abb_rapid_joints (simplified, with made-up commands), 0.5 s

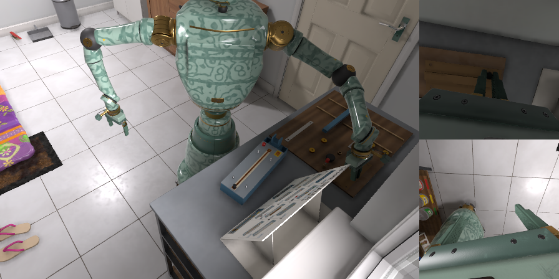R joints -24 85 -50 98 42 -17 88, 103 -523 682, 0 0 -100, -56 -83 0, 110. L joints 51 64 -52 72 87 -83 66, 506 560 866, 19 17 -97, 60 -80 -2, 13. Torso joints 345. Base. Camera 1192 -47 1798, -68 1 -73, -2 100 3
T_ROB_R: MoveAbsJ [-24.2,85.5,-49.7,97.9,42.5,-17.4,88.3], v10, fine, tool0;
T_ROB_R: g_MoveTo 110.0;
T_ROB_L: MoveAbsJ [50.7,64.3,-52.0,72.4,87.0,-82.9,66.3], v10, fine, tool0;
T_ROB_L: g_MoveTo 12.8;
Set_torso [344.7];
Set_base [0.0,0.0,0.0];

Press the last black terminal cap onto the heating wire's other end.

T_ROB_L: MoveAbsJ [50.8,70.0,-52.2,92.5,98.2,-94.0,49.2], v200, fine, tool0;
T_ROB_L: g_MoveTo 0.5;
Set_base [0.2,0.0,0.0];
